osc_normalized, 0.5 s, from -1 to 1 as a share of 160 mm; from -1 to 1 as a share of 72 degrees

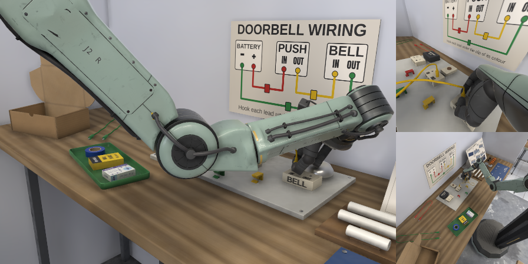R 642 -179 44, -14 45 -88, 92 39 6, 0, tips 23 42 129, 24 70 131, 8 52 90, -13 48 79. Camera -110 -547 377, 71 65 -29, 67 -74 0

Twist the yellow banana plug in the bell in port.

[0.003, -0.002, -0.002, 0.000, 0.000, -0.055, 1.00, 0.014, 0.123, -0.077, 0.032, -0.139, -0.082, 0.000, -0.001, -0.032, 0.000, 0.000, -0.034]
